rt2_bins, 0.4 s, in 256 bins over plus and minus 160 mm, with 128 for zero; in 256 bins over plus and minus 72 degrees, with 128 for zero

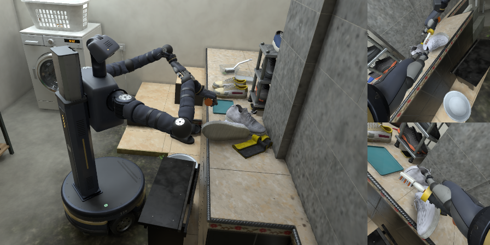R 516 -380 834, 17 -11 -98, 89 -41 20, 0, tips 65 96 78, 21 44 89, 5 39 83, -11 37 78, -29 43 69. L 541 -56 856, -10 -17 -98, -26 96 -14, 30, tips 55 -104 75, 27 -143 97, 4 -153 102, -18 -145 98, -40 -123 85. Base. Camera -488 -1308 1564, 56 64 -53, 77 -63 6

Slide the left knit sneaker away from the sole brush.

0 128 128 128 128 128 128 255 128 128 128 128 128 128 128 128 128 128 128 128 128 128 128 128 128 128 128 128 128 177 128 128 128 128 128 128 128 128 128 128 128 128 128 128 128 122 128 132
